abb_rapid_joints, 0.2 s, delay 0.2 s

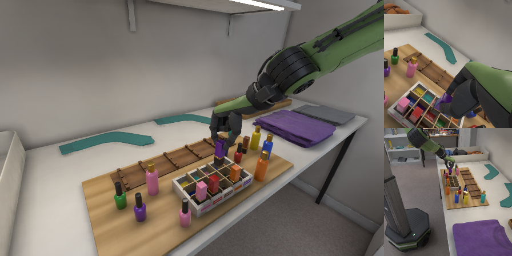R joints -41 53 114 -48 86, 301 -416 179, 7 6 -100, 77 -64 2, 7, tips 16 33 124, 16 63 125, 7 45 63, -10 43 56. Torso joints 920. Base. Camera 343 -14 418, 8 -89 -45, -99 -11 3
MoveAbsJ [-41.1,53.2,113.6,-48.3,86.1], vmax, fine, tool0;
g_MoveTo 6.5;
Set_thumb [16.4,32.7,124.4];
Set_index [16.0,63.2,125.2];
Set_middle [6.9,45.2,62.6];
Set_ring [-9.9,42.9,55.8];
Set_torso [919.6];
Set_base [0.0,0.0,0.0];

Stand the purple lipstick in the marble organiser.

MoveAbsJ [-42.6,54.5,113.9,-46.4,86.6], vmax, fine, tool0;
g_MoveTo 0.0;
Set_thumb [18.1,47.9,119.8];
Set_index [18.1,47.6,120.1];
Set_middle [6.9,44.4,63.3];
Set_ring [-9.9,42.1,56.5];
